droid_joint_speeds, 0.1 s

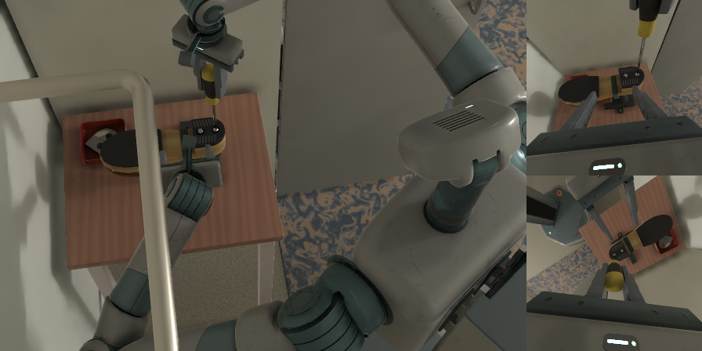R joints 105 14 -92 90 104 -91 -31, 595 12 349, 0 0 -100, 96 29 0, 31. L joints 43 42 -48 136 -142 80 37, 576 111 218, 61 -41 -68, -56 -83 0, 84. Torso joints 710. Base. Camera -95 530 1586, 34 -33 -88, -68 -73 1

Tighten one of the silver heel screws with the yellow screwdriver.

[-0.09, 0.00, 0.14, 0.02, -0.09, -0.11, -2.03, 1.00, 0.00, 0.00, 0.00, 0.00, 0.00, 0.00, 0.00, 0.34, -0.001, 0.000, 0.000, 0.00]
